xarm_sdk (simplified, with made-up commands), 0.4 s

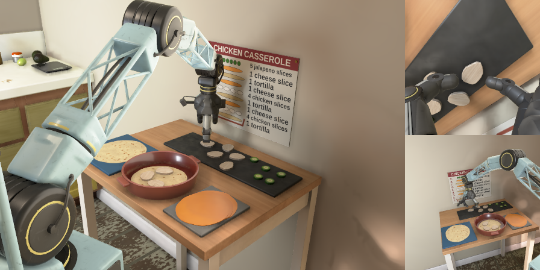R 911 95 906, 2 2 -100, 89 46 3, 47, tips 0 -37 158, 30 124 157, 0 34 160, -30 124 158. Base. Camera -273 -534 1496, 80 44 -40, 49 -87 2
arm.set_servo_cartesian([911.2, 94.6, 906.2, 178.5, -0.5, 117.2])
arm.set_gripper_position(263)
arm.move_thumb(0.0, -36.6, 157.8)
arm.move_index(30.3, 124.2, 157.3)
arm.move_middle(0.0, 33.8, 160.3)
arm.move_ring(-30.3, 123.7, 158.0)
base.move(0.0, 0.0, 0.0)

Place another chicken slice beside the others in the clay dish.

arm.set_servo_cartesian([916.5, 94.6, 891.7, 178.6, -0.5, 114.6])
arm.set_gripper_position(264)
arm.move_thumb(0.0, -35.9, 157.9)
arm.move_index(30.3, 124.2, 157.2)
arm.move_middle(0.0, 33.7, 160.2)
arm.move_ring(-30.3, 124.7, 157.4)
base.move(0.1, 0.0, 0.0)
